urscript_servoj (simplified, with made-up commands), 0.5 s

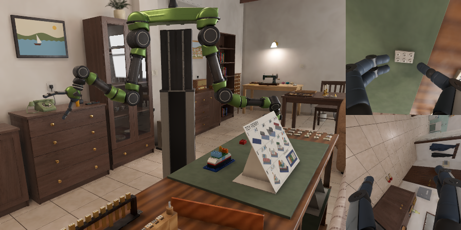R joints 44 8 120 0 -109 1, 467 -591 1136, 61 -60 -52, 36 -38 85, 126, tips 0 -75 146, 12 74 147, -12 74 147. L joints 102 9 77 -33 -62 -121, -68 678 851, 1 -1 -100, -88 48 -1, 53, tips 0 36 133, 12 -35 134, -12 -34 134. Torso joints 761. Base. Camera 1692 222 1350, -97 -14 -20, -14 99 -3
right: servoj([0.7648, 0.1318, 2.0883, 0.0073, -1.8980, 0.0222])
right: rq_move(0)
right: set_thumb([0.000, -0.075, 0.146])
right: set_index([0.012, 0.074, 0.147])
right: set_middle([-0.012, 0.074, 0.147])
left: servoj([1.7733, 0.1569, 1.3384, -0.5834, -1.0886, -2.1062])
left: rq_move(148)
left: set_thumb([0.000, 0.036, 0.133])
left: set_index([0.012, -0.035, 0.134])
left: set_middle([-0.012, -0.034, 0.134])
set_torso([0.761])
set_base([0.000, 0.000, 0.0000])

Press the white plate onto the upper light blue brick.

left: servoj([1.7760, 0.1617, 1.3117, -0.5971, -1.0641, -2.0823])
left: set_index([0.012, -0.034, 0.134])
set_base([0.000, 0.000, 0.0003])
